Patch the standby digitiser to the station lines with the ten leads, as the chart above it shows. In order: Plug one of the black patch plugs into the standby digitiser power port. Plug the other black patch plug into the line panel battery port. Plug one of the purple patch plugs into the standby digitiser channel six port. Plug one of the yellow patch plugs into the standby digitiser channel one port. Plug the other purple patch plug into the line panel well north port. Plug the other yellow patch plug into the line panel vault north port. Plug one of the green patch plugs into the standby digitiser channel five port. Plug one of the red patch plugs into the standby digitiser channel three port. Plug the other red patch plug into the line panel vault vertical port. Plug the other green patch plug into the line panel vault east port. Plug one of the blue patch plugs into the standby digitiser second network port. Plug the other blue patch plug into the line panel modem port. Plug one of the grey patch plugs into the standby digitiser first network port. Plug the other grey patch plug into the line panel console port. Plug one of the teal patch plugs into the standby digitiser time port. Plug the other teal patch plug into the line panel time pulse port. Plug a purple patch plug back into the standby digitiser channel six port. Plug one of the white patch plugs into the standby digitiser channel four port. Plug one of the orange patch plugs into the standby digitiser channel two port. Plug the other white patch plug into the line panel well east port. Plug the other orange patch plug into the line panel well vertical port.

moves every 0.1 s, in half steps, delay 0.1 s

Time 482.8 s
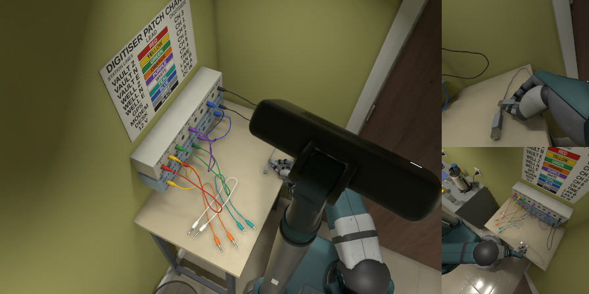C555 R547789421432541561567500574001t516536624i516557625m506545563e563682373

hold
hold
Rt500508498i501491497
R498504499t500503499i500497498m500500502
Rt499496500i499504499m500499506
Rt499493501i499506500m500499507
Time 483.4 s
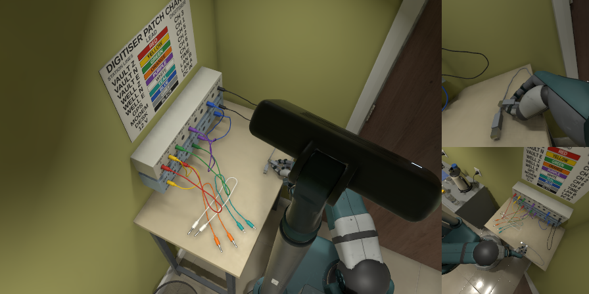C555 R547789421432541561567500574003t516535624i516560625m507545564e563682373

Rt499492501i499506501m500499506
Rt498493501i499506501m500500505
Rt498494500m500500505
Ri499505500m500500506
Rm499501507
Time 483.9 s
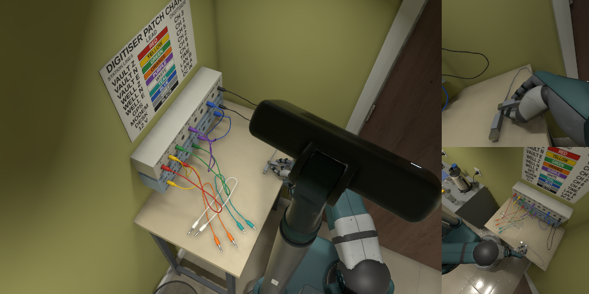C555 R547789421432541561567500574012t516527624i515565625m507543571e563682373

Rt498498500m499502507
Rm500502504
R495502503t499504499i500497499m500501499
Rt500509498i501492498m500500497
Rt500511498i501490498m500499497
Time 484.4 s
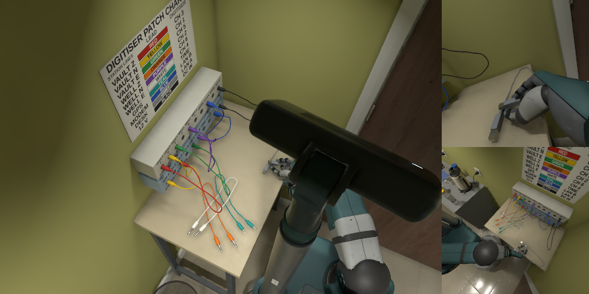C555 R547789421432541561567500574013t516527624i515566625m506544576e563682373

Rm500500497
Rm501500497
Rm501500497
Rt500507498i501492498m500500497
Rt501511497i502489497m500500497
